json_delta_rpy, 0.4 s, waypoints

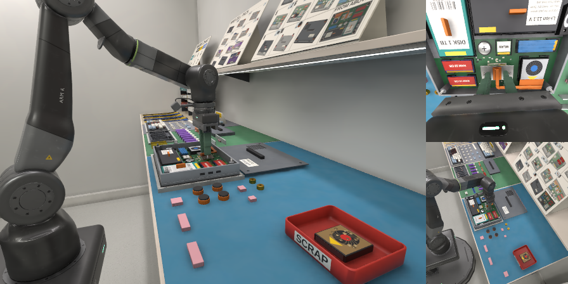R 499 120 48, 0 0 -100, -8 100 0, 27. Base. Camera 321 -582 256, 27 93 -24, 96 -29 -3

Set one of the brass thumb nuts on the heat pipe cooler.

{"arm": {"position": {"x": 21.5, "y": -51.6, "z": 29.1}, "rotation": {"roll": 0.0, "pitch": 0.0, "yaw": 24.0}}, "base": {"forward": -0.1, "left": 0.0, "turn_left": 0.0}}
